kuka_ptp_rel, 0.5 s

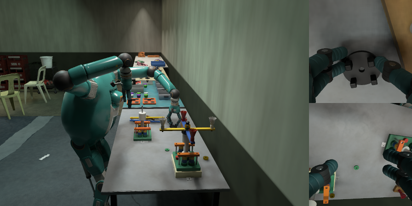R joints 89 112 -51 119 129 -96 -76, 314 -346 1137, -1 21 -98, -40 90 20, 60, tips 0 -39 145, 12 37 147, -12 38 146. L joints 99 48 -102 80 -80 63 25, 544 182 823, 0 1 -100, 91 -40 0, 35, tips 0 27 145, 12 -25 146, -12 -27 147. Torso joints 464. Base. Camera 605 -1543 1506, -12 95 -29, 99 13 1

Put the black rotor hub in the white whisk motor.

R: GRIP(59.9)
L: GRIP(10.3)
L: SET_thumb({thumb_x 0.0, thumb_y -11.4, thumb_z -3.1})
L: SET_index({index_x 0.0, index_y 8.5, index_z -2.6})
L: SET_middle({middle_x 0.0, middle_y 12.5, middle_z -3.4})
